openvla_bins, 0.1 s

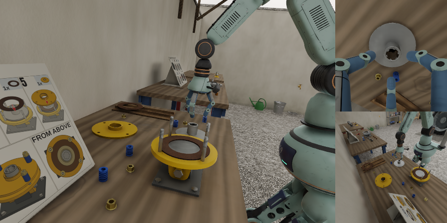R 118 3 830, -10 95 28, -99 -8 -7, 62, tips 0 -39 147, 34 20 147, -33 20 146. Base. Camera 1145, 11 -95 -28

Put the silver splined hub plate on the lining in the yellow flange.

126 135 130 128 128 128 113 128 128 128 128 128 128 128 128 128 128 128 128
